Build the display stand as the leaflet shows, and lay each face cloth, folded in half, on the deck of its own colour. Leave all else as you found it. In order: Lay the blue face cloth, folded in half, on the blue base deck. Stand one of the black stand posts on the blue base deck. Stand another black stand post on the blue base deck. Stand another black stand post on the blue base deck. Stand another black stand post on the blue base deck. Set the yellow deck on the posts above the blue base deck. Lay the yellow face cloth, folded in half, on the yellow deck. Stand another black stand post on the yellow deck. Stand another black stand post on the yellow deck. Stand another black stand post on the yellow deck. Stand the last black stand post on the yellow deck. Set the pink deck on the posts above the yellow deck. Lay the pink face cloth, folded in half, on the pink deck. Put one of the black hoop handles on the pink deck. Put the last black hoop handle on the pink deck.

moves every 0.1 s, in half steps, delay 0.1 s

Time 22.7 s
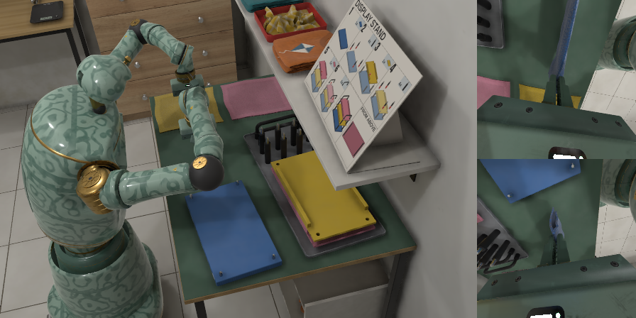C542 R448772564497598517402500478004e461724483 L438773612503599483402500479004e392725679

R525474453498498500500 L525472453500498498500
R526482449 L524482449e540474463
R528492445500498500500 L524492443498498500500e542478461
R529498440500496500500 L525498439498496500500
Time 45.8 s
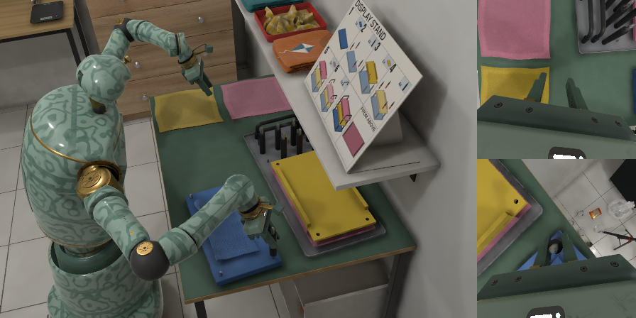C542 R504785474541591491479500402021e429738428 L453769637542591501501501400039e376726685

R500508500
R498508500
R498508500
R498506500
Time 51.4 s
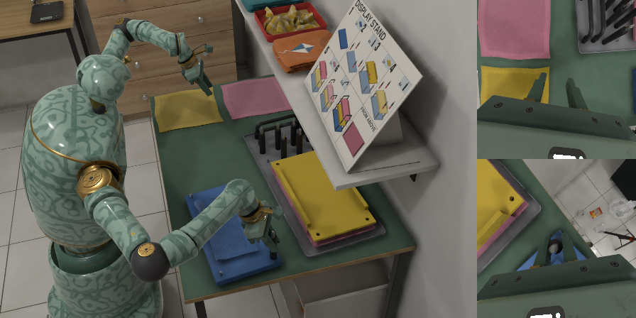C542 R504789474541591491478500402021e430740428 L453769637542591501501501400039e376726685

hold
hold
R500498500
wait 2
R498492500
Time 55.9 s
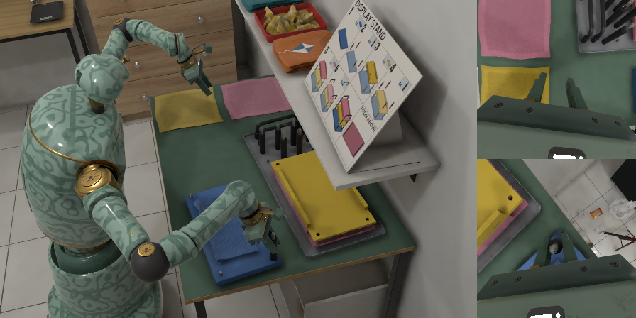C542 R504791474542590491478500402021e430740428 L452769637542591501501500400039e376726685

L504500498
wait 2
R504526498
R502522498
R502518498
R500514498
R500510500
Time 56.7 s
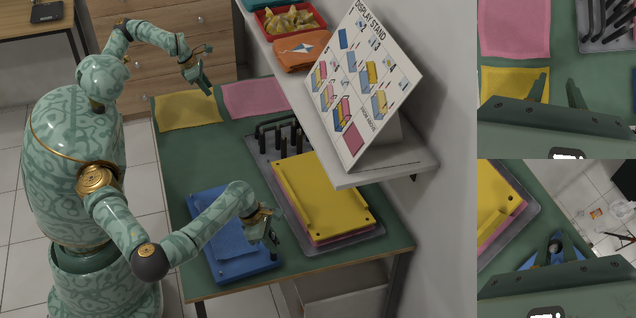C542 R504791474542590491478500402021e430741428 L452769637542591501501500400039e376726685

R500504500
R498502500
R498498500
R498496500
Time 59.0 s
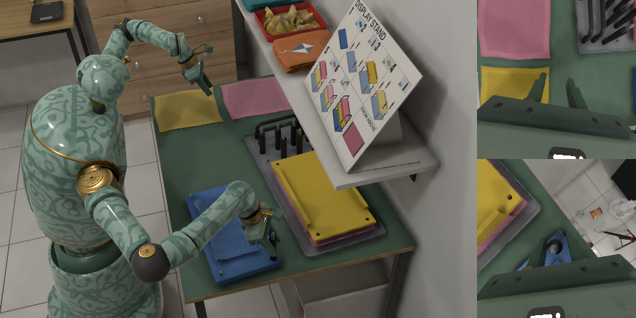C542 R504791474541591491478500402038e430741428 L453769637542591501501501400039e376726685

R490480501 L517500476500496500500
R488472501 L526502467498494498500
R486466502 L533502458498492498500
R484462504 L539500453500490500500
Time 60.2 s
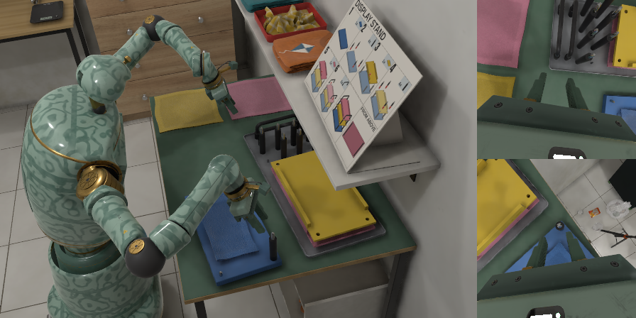C542 R496770478542590492481500402038e428734427 L475771611541591508519500402039e408715664

R507482545500480500500 L537512454500492498500
R505482548500480500500 L537512454498492498500
R505482546500482500500 L535512456498492498500
R505484542500484500500 L532512460500492498500
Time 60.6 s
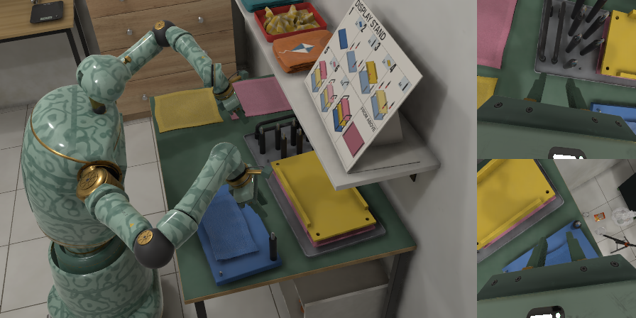C542 R497766490542591498497500400038e433731431 L485775599541591511526500403039e418715653

R504488534500486500500 L525510469500494500500
R503490526500488500500 L519506476500496500500
R502492518 L512504483
R501494510502496500500 L507502489500498498500
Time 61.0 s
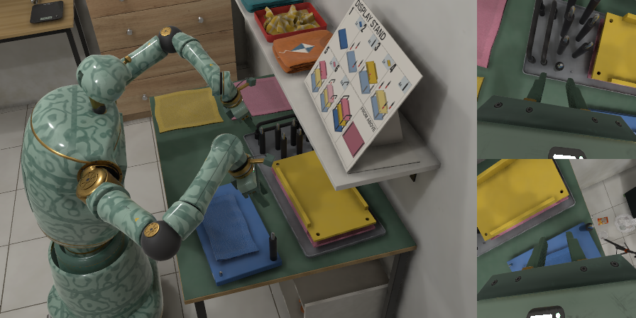C542 R498763497542591502507499400038e437729435 L490777593540591513531500405039e424716643

hold
hold
hold
hold
L500502500
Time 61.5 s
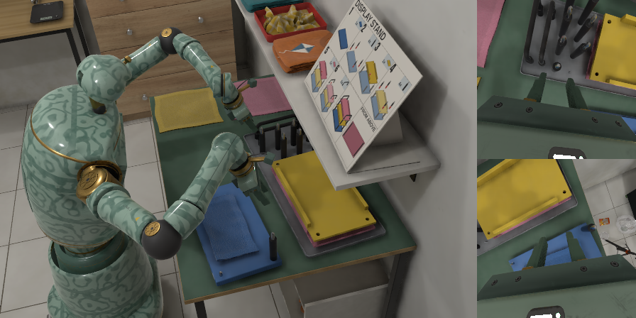C542 R498763497542591504508500400038e437729436 L491777592541590513531500405039e425716642

L504508502500500500497
L508518503
L511524505
L511526505
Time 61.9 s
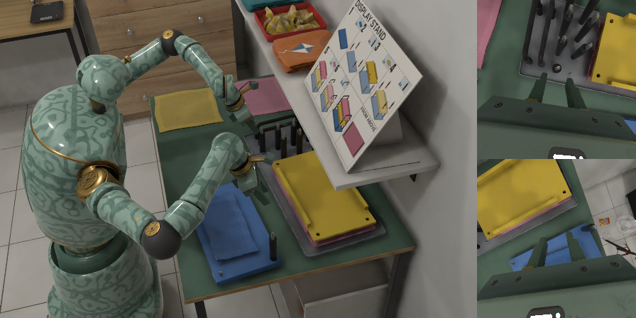C542 R498763497542591504508500400038e437729436 L492780593540591513531500405036e426718642

R498498500 L511528505
L513528505500500500500
L513530505
L515530504
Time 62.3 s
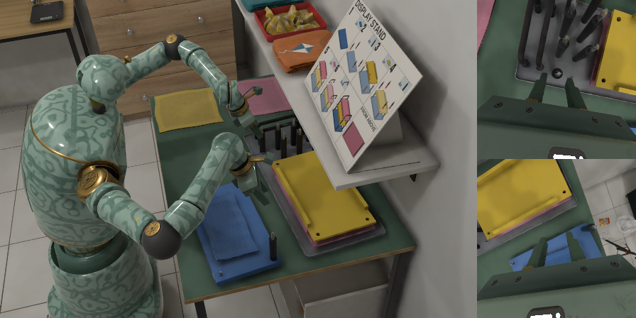C542 R498763497542591504508500400038e437729436 L495787594540591513531500405036e427722641

L513528507
L511526507
L511524505
L508520503500500500500
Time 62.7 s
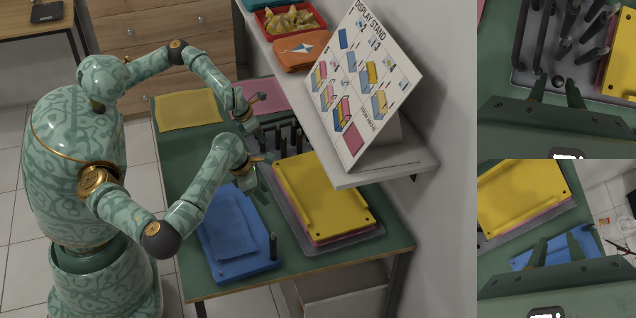C542 R498763497542591504508500400038e437729436 L498794595540591513531500405036e429727641

L506514501
L504508502
L502504502
L500502500
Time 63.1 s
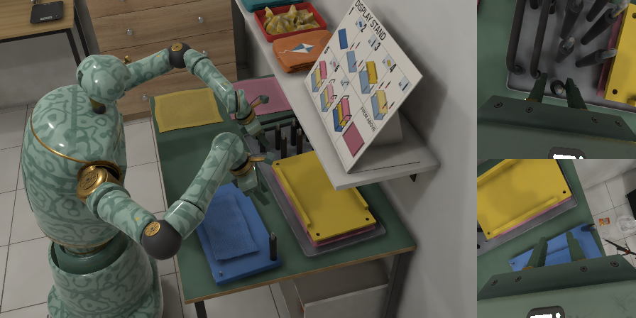C542 R498763497542591504508500400038e437729436 L500797595540591513531500405036e430730640

hold
hold
hold
L498498500500500500464
hold
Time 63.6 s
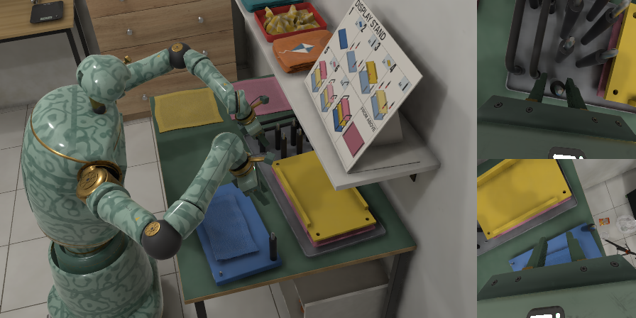C542 R498763497542591504508500400038e437729436 L500797595540591513531500405036e430730640

hold
hold
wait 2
L500494500
L500490500
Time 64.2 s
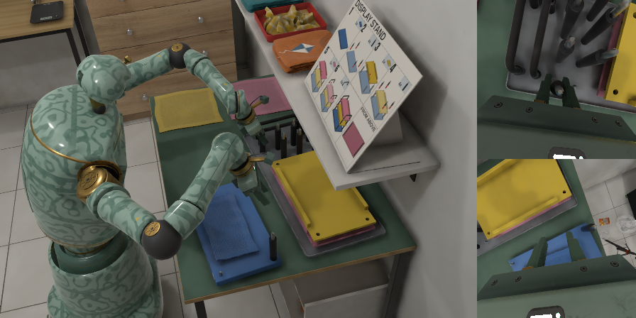C542 R498763497542591504508500400038e437729436 L500797595540591513531500405021e430730640

L498482498
L496476498
L491468495500502500500
L489464489500504500500
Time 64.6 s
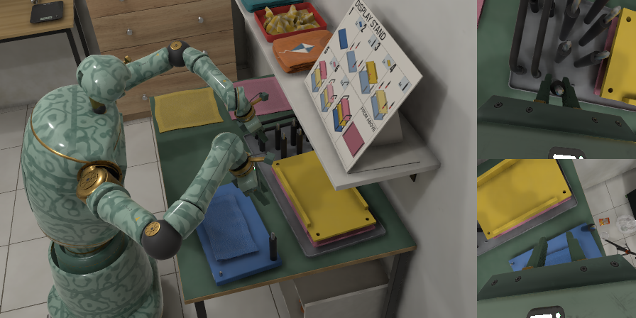C542 R498763497542591504508500400038e437729436 L499793595540591513531500405021e430728640

L486462481500508500500e494470497
L481460474500510500500
L475464461500514502500
L474472449500518502500
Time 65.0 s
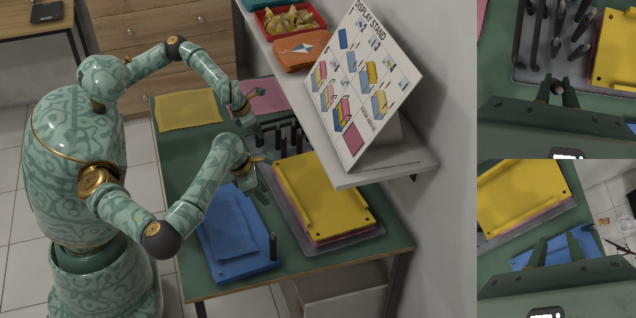C542 R498763497542591504508500400038e437729436 L496785590541591510525500403021e428722640

L473480439500520500500
L471484435500520500500
L470486433500522500500
L470488433500522500500
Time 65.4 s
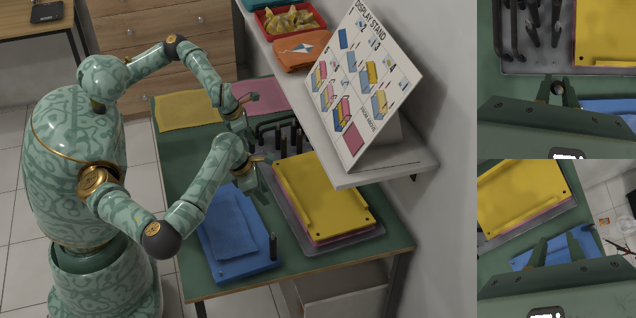C542 R498763497542591504508500400038e437729436 L490780576541591504509500400021e429719636

L470492433500520500500
L471498437500520500500
L471504443498520500500
L472508449498518498500
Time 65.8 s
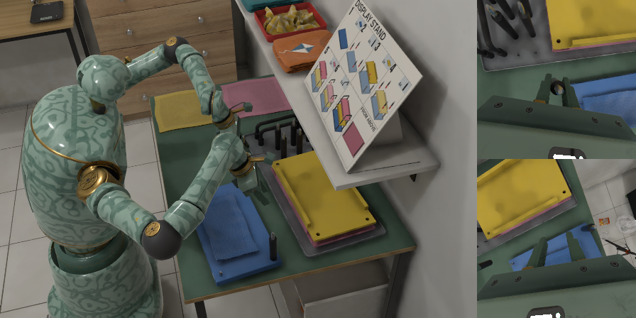C542 R498763497542591504508500400038e437729436 L484779562542591497493500400021e430718629

L477508458500516498500
L482508464500514500500
L485506472498510500500
L487504477498508500500
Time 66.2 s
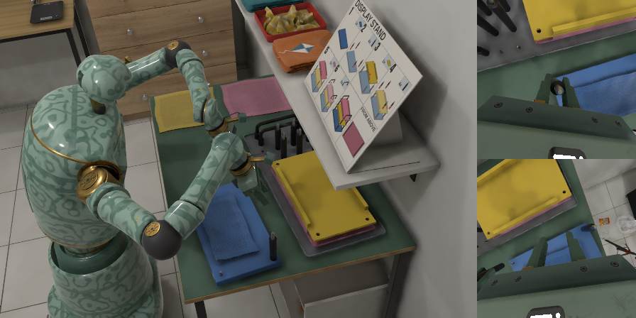C542 R498763497542591504508500400038e437729436 L479781553541591492482500402021e432720625

L490502485500506500500
L493500491
hold
hold
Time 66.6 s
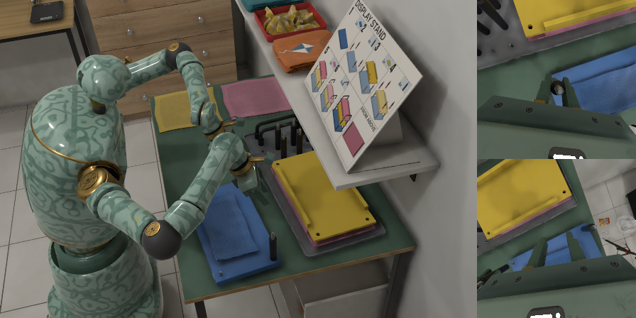C542 R498763497542591504508500400038e437729436 L477782550541591490479499402021e432720623

hold
L500504500
L500508500
L498510500
L498514498
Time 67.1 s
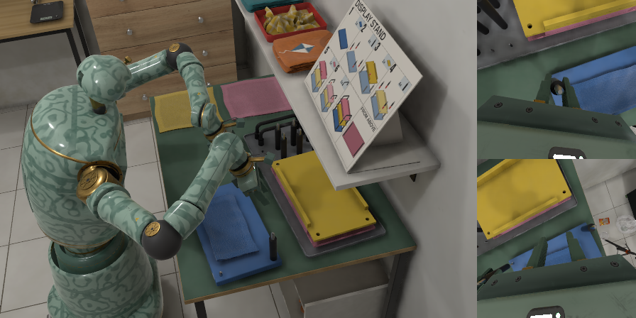C542 R498763497542591504508500400038e437729436 L478783550541591490479499402021e433721623

L498514498
L498514500
L498512500
L500510500
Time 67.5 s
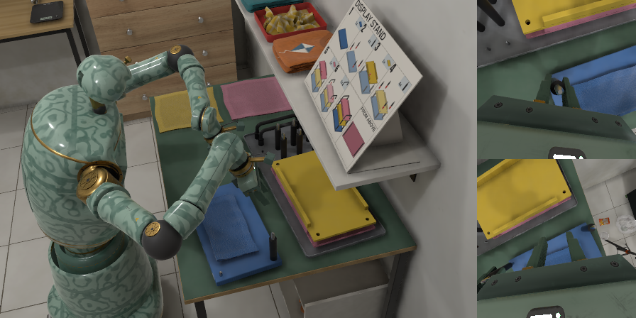C542 R498763497542591504508500400038e437729436 L477787550541591490479499402021e433723623

L500510500
L498510500
L500506500
L500504500
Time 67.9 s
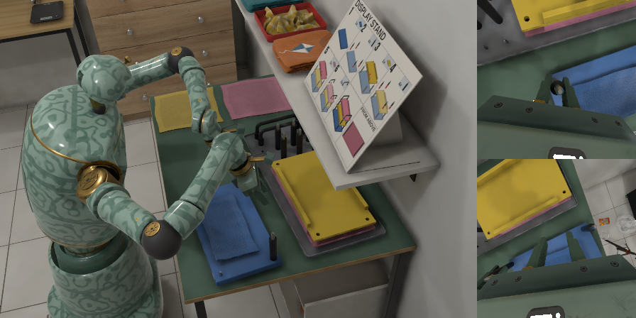C542 R498763497542591504508500400038e437729436 L477789550541591490479499402021e434724623

hold
hold
hold
L500502500
L500506500
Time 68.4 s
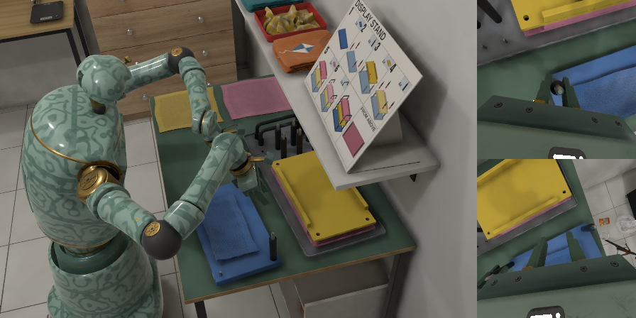C542 R498763497542591504508500400038e437729436 L477790550541591490479499402021e434725623

L500508500
L500508500
L502508500
L502506500
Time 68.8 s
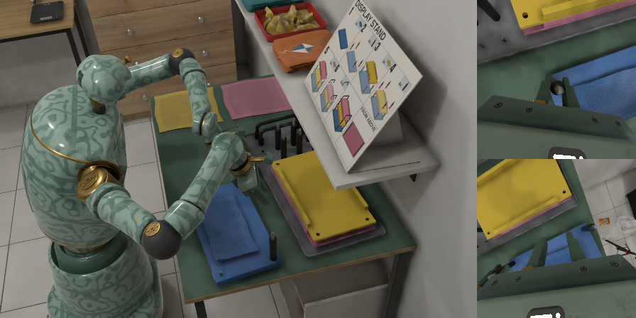C542 R498763497542591504508500400038e437729436 L477792550541591490479499402021e434726623

L502508500
hold
L502510500
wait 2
L502508500
L502506500
L500502500
L500500500
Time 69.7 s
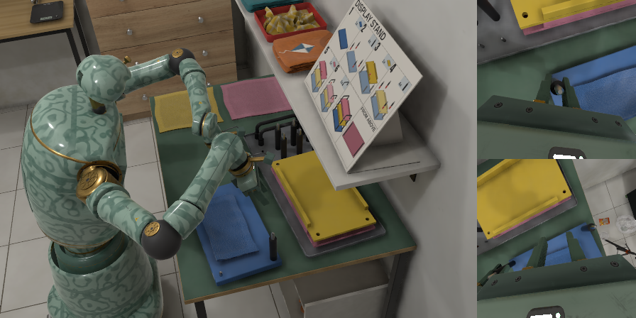C542 R498763497542591504508500400038e437729436 L477792550541591490479499402021e434726623

L500498500
hold
L500496500
hold
hold
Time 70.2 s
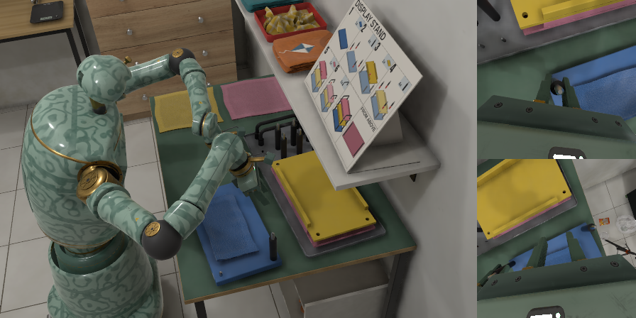C542 R498763497542591504508500400038e437729436 L477791550541591490479499402021e434726623

hold
L500500500
L500502500502500498515
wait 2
L498500500
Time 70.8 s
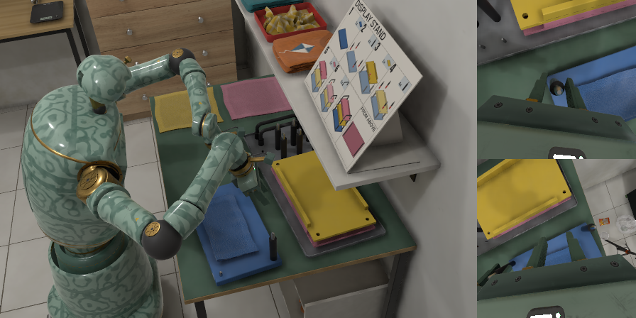C542 R498763497542591504508500400038e437729436 L477792550542591491479500402036e434726622

hold
hold
R498500502 L496494500
L494486501
R498498504 L488474503
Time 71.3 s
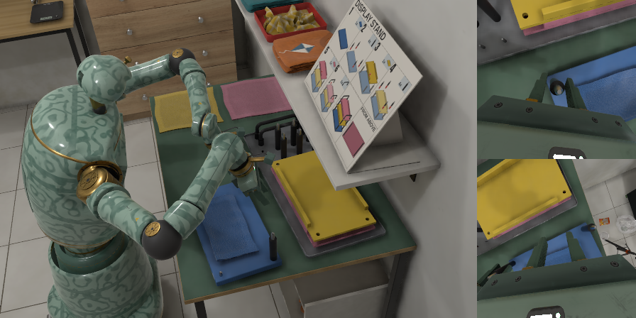C542 R498763497542591504508500400038e437729436 L477791550542590491479500402036e434725623

R501500508 L482462504
R501500510500498500500 L478454504
R499500510 L478450504
R499500512 L476448505
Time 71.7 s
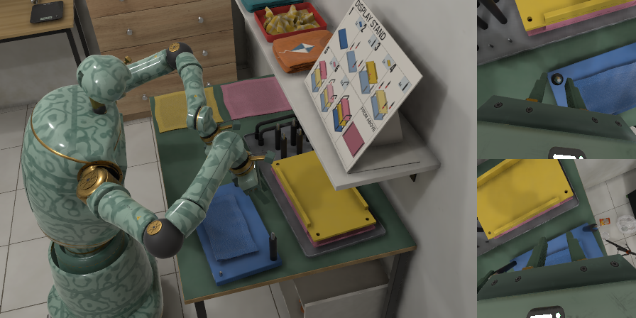C542 R499763499542591504508500400038e438729437 L474784551542590491479500402036e432720624

R500500516 L477448509
R503500524500498498500 L481456524500498500500
R504500536500496498500 L485464542500496500500
R506500554500492498500 L487474560500492500500
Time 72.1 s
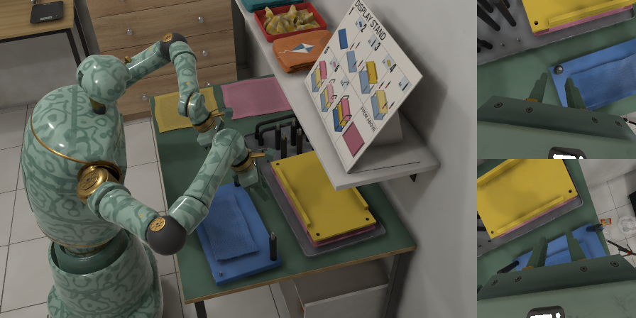C542 R499764503543590504509500400038e440728439 L469773554542590491479500402036e428712628

R507500564500492498500 L490480576500488500500
R508500570502492496500 L492484585500488498500
R510498571502490496497 L492486587500488498500
R510498571500490498500 L492488589500488500500
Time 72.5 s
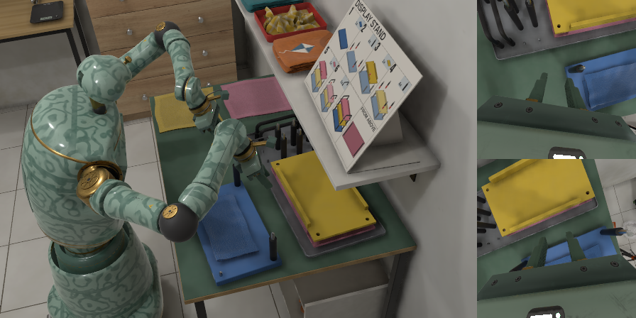C542 R501764514543590506514500401038e447727447 L468769567543590494486500401036e422709641

R508500574500492498500 L492488589500488500500
R508502574502492496500 L492488587502488498500
R508502572502492496500 L492490585502488498500
R508504572502492498500 L495494583500488500500
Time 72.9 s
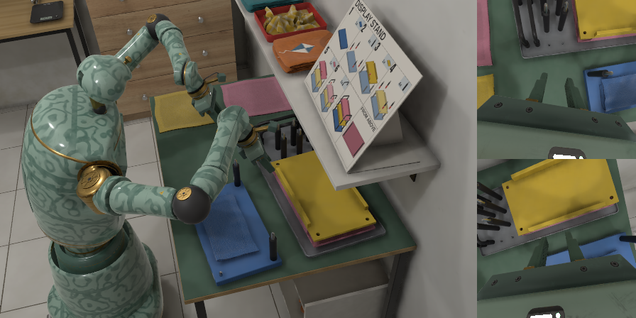C542 R503764532545589510522500402035e454725459 L466766589545589498495500400036e412710656

R508510574502492498500 L497498583500488500500
R509516576500492498500 L499502577502488500500
R509518576500492498500 L500504572502488498500
R508520574502494498500 L500506572502490498500
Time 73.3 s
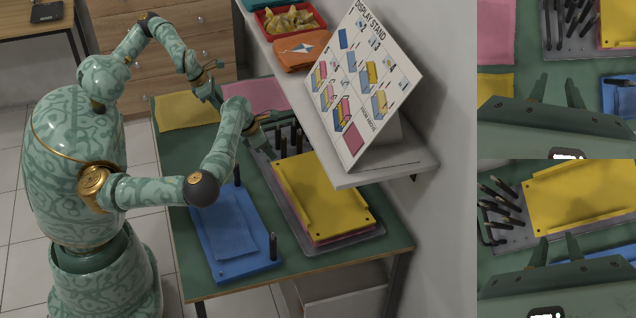C542 R505766547545588512527500404035e459726473 L465765605545589501503499400036e402713668

R507522576502494498500 L500508572502490498500
R507520576500494498500 L500508572500488498500
R508520574500494498500 L500508572500488498500
R508520570502494498500 L502506568502490500500
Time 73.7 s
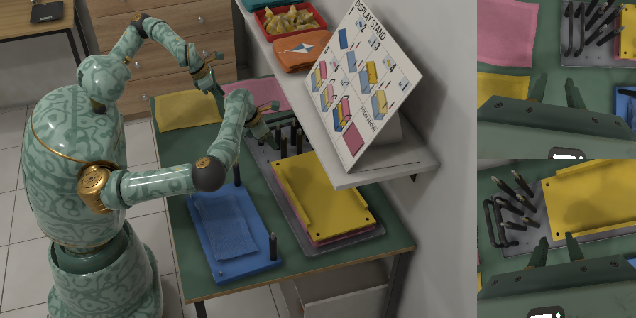C542 R507772566545588515532499405035e462728488 L465767623547588506513500401036e393719676

R507518564502494498500 L501506560502492500500
R506514552 L499504548500492498500
R503508540502496500500 L498502538500494498500
R501504526 L499502524
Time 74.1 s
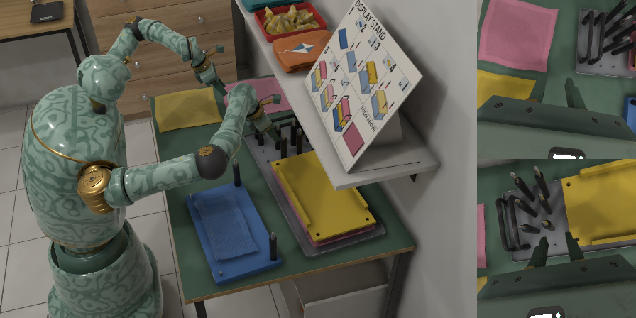C542 R509776580545588516535499406035e462731502 L466769637547588509519500402036e387723681

R502502514 L500500514502498500500
R501502506
R498500502 L500498502500498500500
hold
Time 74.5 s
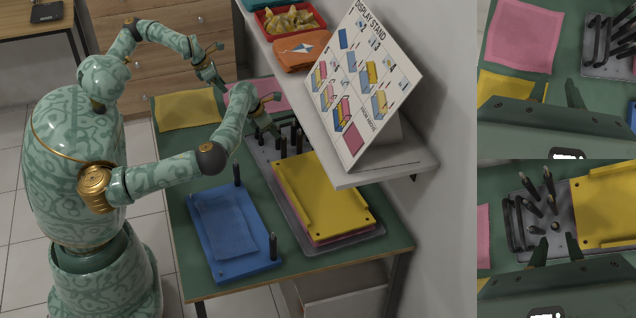C542 R509777584545588518536500407035e462732506 L466769641547588510521500402036e385725682

L498500498
hold
R502502500
R504510502
